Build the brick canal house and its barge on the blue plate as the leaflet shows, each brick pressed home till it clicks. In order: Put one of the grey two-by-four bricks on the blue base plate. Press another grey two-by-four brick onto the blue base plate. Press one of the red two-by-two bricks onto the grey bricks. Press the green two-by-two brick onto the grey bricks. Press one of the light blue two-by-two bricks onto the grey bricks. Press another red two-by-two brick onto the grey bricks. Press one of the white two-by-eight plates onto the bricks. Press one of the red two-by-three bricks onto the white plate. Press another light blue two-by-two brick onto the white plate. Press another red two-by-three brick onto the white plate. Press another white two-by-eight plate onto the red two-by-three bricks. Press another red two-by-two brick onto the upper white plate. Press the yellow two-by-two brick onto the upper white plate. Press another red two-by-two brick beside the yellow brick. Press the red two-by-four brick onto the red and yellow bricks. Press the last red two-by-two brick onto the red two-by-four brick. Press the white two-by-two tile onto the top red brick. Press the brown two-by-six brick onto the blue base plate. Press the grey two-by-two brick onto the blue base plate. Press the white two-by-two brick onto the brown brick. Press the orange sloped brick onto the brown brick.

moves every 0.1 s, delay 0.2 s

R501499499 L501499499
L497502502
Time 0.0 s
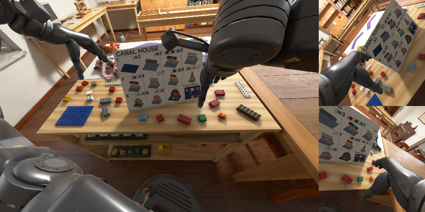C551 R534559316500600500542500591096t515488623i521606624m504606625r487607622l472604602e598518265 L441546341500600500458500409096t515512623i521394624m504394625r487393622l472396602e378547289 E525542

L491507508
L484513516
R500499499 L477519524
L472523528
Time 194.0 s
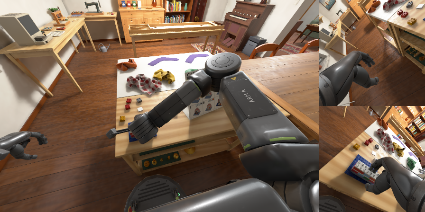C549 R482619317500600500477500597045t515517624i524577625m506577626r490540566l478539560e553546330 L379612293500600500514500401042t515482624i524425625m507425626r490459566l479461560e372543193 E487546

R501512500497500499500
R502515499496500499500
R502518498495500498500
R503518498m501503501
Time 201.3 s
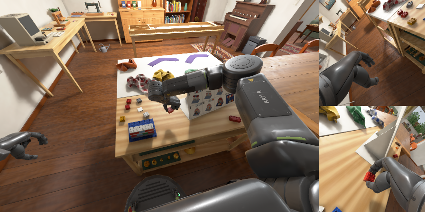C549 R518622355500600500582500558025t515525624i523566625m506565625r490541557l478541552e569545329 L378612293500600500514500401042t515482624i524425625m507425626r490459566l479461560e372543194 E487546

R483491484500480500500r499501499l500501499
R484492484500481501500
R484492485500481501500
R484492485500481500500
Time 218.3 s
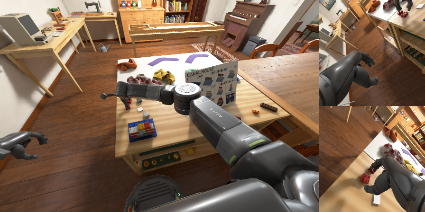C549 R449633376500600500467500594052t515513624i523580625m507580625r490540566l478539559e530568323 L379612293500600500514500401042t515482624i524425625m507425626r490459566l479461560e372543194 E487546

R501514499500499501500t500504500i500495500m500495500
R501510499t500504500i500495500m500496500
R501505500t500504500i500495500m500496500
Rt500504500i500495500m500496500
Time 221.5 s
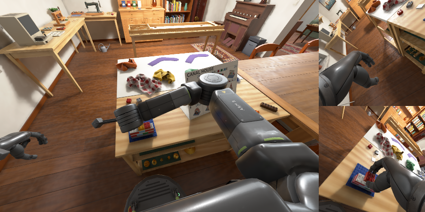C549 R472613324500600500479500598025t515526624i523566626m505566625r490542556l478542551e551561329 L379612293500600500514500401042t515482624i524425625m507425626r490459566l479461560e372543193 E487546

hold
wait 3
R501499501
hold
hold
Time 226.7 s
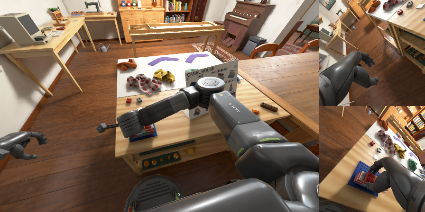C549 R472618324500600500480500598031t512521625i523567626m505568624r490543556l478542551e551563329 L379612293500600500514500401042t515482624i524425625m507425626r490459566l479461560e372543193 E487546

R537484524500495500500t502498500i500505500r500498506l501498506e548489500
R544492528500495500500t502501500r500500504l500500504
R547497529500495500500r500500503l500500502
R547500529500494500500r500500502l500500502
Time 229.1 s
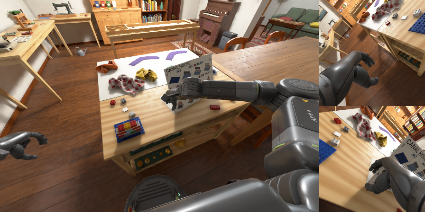C549 R520611354500600500461500592041t515518624i523574625m506575625r490540566l479539560e607555313 L378612293500600500514500401042t515482624i524425625m507425626r490459566l479461560e371543193 E487546

B482497444
B486498457
B491498472
B496499487
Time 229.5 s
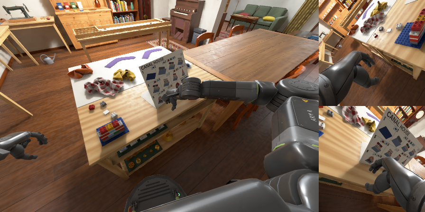C549 R520611355500600500461500592041t515518624i523574625m506574625r490540566l479539560e605555315 L378612293500600500514500401042t515482624i524425625m507425626r490459566l479461560e371543193 E487546

hold
hold
hold
hold
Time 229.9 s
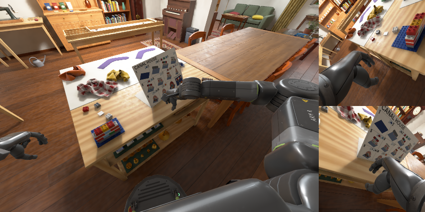C549 R520612354500600500461500592041t515518624i523574625m506574625r490540566l479539560e607555313 L378612293500600500514500401042t515482624i524425625m507425626r490459566l479461560e372543193 E487546

hold
R507501508500501500500t500495500i500506500m500506500
R513503517500502500500t500494500i500507500m500507500
R521506527500504500500
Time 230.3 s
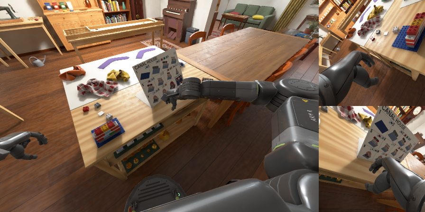C549 R521612356500600500461500592043t515518624i523575625m506576625r490540566l479539560e607555313 L378612293500600500514500401042t515482624i524425625m507425626r490459566l479461560e372543194 E487546

R527508535500505500500
R530509540500505501500
R531508541500505501500
R531508542500506500500
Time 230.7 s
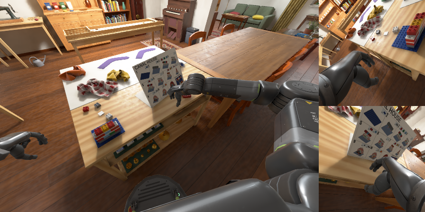C549 R531615369500600500467500594054t515513624i523581625m506581625r490540566l479539560e609556311 L378612293500600500514500401042t515482624i524425625m507425626r490459566l479461560e372543194 E487546

R531508542501506500500
R530509541501505500500
R531509540501505500500
R530510540500506500500
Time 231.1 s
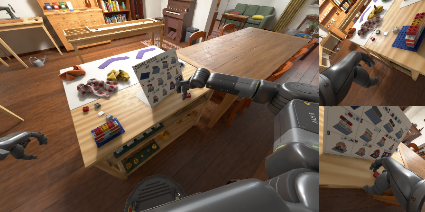C549 R544619387500600500475500597054t515513624i523581625m506581625r490540566l479539560e609557311 L378612293500600500514500401042t515482624i524425625m507425626r490459566l479461560e371543193 E487546

R529513539500506500500
R525517533501505500500
R519519525501503500500
R511518514
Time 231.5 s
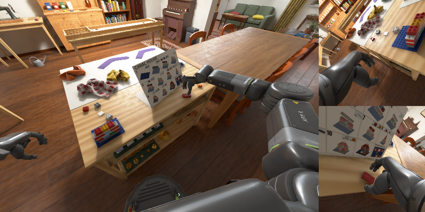C549 R556625403500600499482500598054t515513624i523581625m506581625r490540566l479539560e603560315 L378612293500600500514500401042t515482624i524425625m507425626r490459566l479461560e371543193 E487546

R504513505
R501508500
R501504500
hold
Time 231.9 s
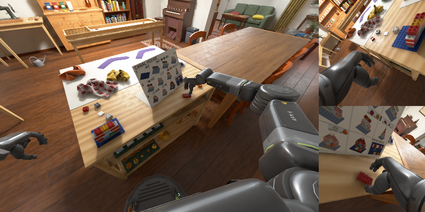C549 R559631407500600500483500599054t515512624i523581625m506581625r490540566l479539560e600563316 L378612293500600500514500401042t515482624i524425625m507425626r490459566l479461560e371543193 E487546

hold
hold
R500500499500501500500
R500501499t500504500i500497500m500497500
R500507500t500506500i500495500m500495500
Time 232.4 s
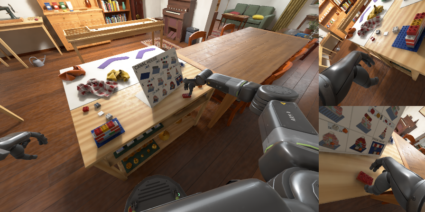C549 R559631407500600500484500599054t515512624i523581625m506581625r490540566l479539560e600563316 L378612293500600500514500401042t515482624i524425625m507425626r490459566l479461560e371543193 E487546

R500513500m500495500
R501516500t500504500i500495500m500495500
R501515500t500504500i500495500m500495500
R501510500i500495500m500495500
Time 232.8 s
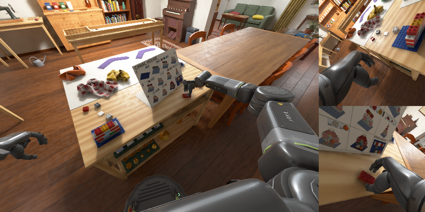C549 R559636407500600500484500599043t515518624i523576625m506576625r490540566l479539560e599566316 L378612293500600500514500401042t515482624i524425625m507425626r490459566l479461560e371543193 E487546

R500506499500501500500t500504500i500495500m500495500
R500502500t500504500i500495500m500495500
Rt500504500i500495500m500495500
Rt500504500i500495500m500495500
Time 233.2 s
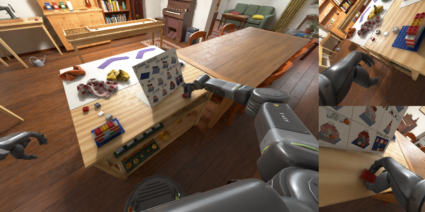C549 R559640407500600500485500599032t515523624i523569625m506569625r490540566l479539560e598567317 L378612293500600500514500401042t515482624i524425625m507425626r490459566l479461560e371543193 E487546

Rt500501500i500499500m500499500
Rt501514497i500494498m500494498r500500499l500500499
Rt503528491i499488496m500488495r500500497l500500497
Rt504536486i498483494m499483493l501500497
Rm499484492r500500497
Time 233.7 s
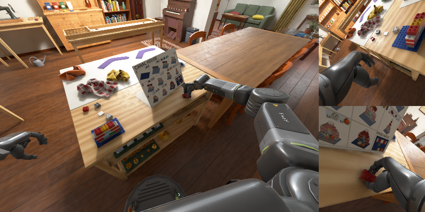C549 R559640407500600500485500599026t515525624i524566625m507567625r490540564l479539558e598567317 L378612293500600500514500401042t515482624i524425625m507425626r490459566l479461560e371543193 E487546

R501497499t504535486i497481494m499482492r500500497l501501497
R501489499
R499478499r500500497l500500498e505487500
R490472493500498500500r500500497l500500498
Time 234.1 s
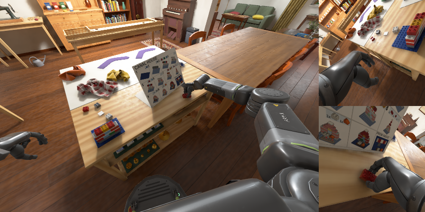C549 R559638407500600500485500599025t515526624i523566625m506566625r490540561l479540555e599566316 L378612293500600500514500401042t515482624i524425625m507425626r490459566l479461560e371543193 E487546

R479471486500497500500
R468476478500496500500
R460481473500496500500t503535486r500501498l500501499
R457487471500495500500
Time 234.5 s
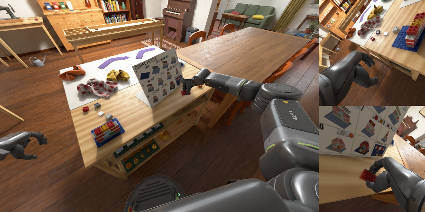C549 R548626400500600500481500598025t515526624i523566625m506566625r491540558l479540553e601561316 L378612293500600500514500401042t515482624i524425625m507425626r490459566l479461560e371543193 E487546

R455490470500495500500
R456491471499495500500r499501499l500501499
R456491471499495500500
R455491471500494500500
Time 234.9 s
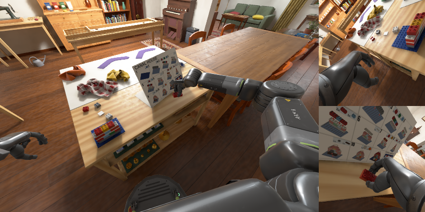C549 R532622389500600500475500597025t515526624i523566625m506566625r490541557l479541552e600559317 L378612293500600500514500401042t515482624i524425625m507425626r490459566l479461560e372543193 E487546

R456491470500494500500r500502499
R457491470500495500500
R455491470499495500500
R455491471500495500500e474496512
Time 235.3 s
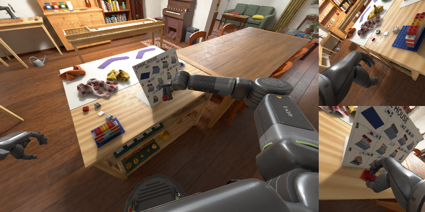C549 R513619377500600500467500594025t515526624i523566625m506566625r490543556l478541551e593559321 L378612293500600500514500401042t515482624i524425625m507425626r490459566l479461560e372543193 E487546

R456491471500495501500e473495511
R457491470499494501500
R457491471499494500500
R456491471500495500500
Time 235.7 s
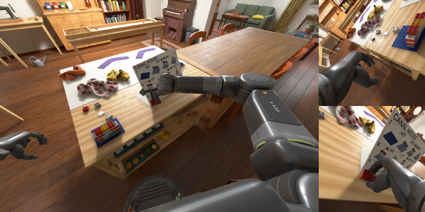C549 R491615363500600500459500591025t515526624i523566625m506566625r490543556l478541551e581558326 L378612293500600500514500401042t515482624i524425625m507425626r490459566l479461560e372543194 E487546

R456491471500495500500
R457491470500495500500
R457491471500495501500
R456491470500495501500
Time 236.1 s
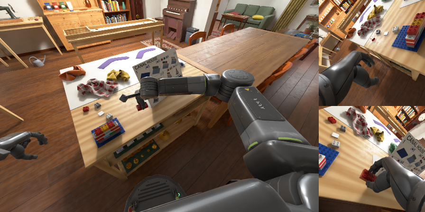C549 R475612352501600500453500588025t515526624i523566625m506566625r490543556l478541551e566557329 L378612293500600500514500401042t515482624i524425625m507425626r490459566l479461560e372543194 E487546

R456490470500495500500
R457490471500495500500
R456491471500494500500
R456493470500494501500
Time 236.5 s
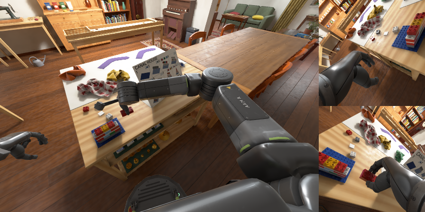C549 R456608339500600500447500585025t515526624i523566625m506566625r490543556l478541551e548555330 L379612293500600500514500401042t515482624i524425625m507425626r490459566l479461560e372543194 E487546

R457496470500495501500
R463503474500496500500
R470509479500496500500
R483513488
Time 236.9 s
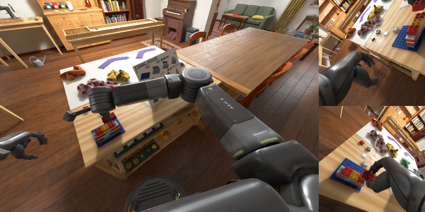C549 R436608326501600500440501580025t515526624i523566625m506566625r490543556l478541551e530555326 L379612293500600500514500401042t515482624i524425625m507425626r490459566l479461560e372543194 E487546

R495513496
R501509500
R502505501
R501502500
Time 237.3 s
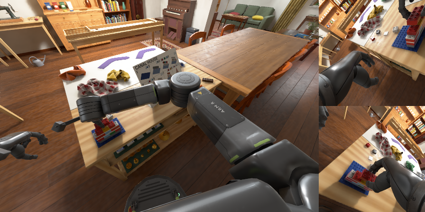C549 R433612324500600500439501579025t515526624i523566625m506566625r490543556l478541551e526557324 L379612293500600500514500401042t515482624i524425625m507425626r490459566l479461560e372543194 E487546

R501500500
hold
hold
hold
hold
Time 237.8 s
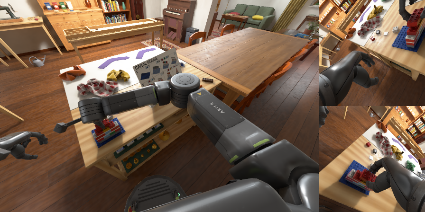C549 R433613324500600500439500579025t515526624i523566625m506566625r490543556l478541551e526558324 L379612293500600500514500401042t515482624i524425625m507425626r490459566l479461560e372543194 E487546

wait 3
R502500499
R503501498
R503502498
R502502499
R501502499
R501504500e499506499
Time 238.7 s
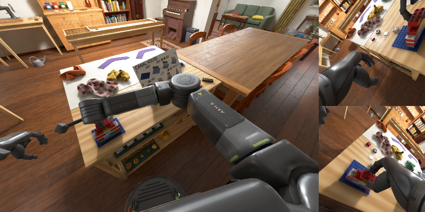C549 R433614324500600500439500579025t515526624i523566625m506566625r490543556l478541551e526558324 L379612293500600500514500401042t515482624i524425625m507425626r490459566l479461560e372543194 E487546

R501508500e498512498
R501511500e498516497
R501513500e499516497
R501515500e499516497
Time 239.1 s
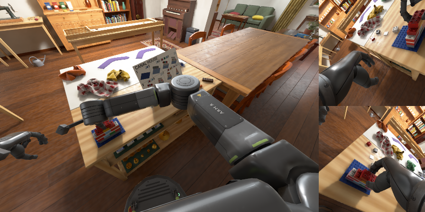C549 R433615324500600500439500579025t515526624i523566625m506566625r490543556l478541551e526562324 L379612293500600500514500401042t515482624i524425625m507425626r490459566l479461560e372543194 E487546

R501515500
R502513500
R502513500500500499500
hold
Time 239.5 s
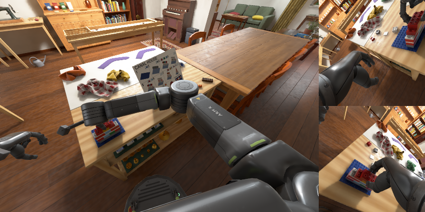C549 R432616324499600500439499579025t514525624i523565625m506566624r490543556l478541551e525564324 L378612293500600500514500401042t515482624i524425625m507425626r490459566l479461560e372543194 E487546

hold
R501507500t503528491i499486496m499487496 L500501512500499500500t500502500i500497500m500497500
R501502500t501510498i500495499m500495499 L500503524500498500500t500506500i500494500m500494500
R500501500t500499500i499500500m500500499 L500504537500497500500
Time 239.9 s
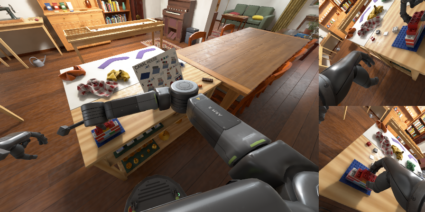C549 R432616324499600501439499579025t514526624i523566625m506566624r490543556l478541551e525564324 L378612293500600500514500401042t515482624i524425625m507425626r490459566l479461560e371544196 E487546

R501499500t500499500i500501500m500501500 L501505546500497500500
R501489500t500499500i500502500m500502500 L501505551500496500500
R504478501t500499500i500502500m500502500 L501505552500496501500
R516474504500501500500t500495500i500505500m500505500r500499501l500499501 L501505552500496501500
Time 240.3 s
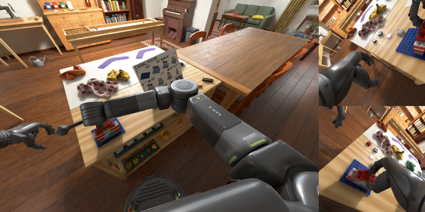C549 R433615324500600500439500579030t514523624i523567626m506568625r490543556l478541551e526563323 L379614309501600500518500402054t515488624i524420625m507419626r490459566l479461560e367553212 E487546

R531478509500503500500t501495500i500507500m500506500r500499502l501498503 L501505552501495501500
R543486514500504500500t501497500r500498506l500498505 L501505552501495501500e506516550
R551495517500504500500i501503500r500499504e546501511 L501506552500496501500e509513550
R554501517500504500500m500501500r500499507l500500502 L501506551500496501500e513512549
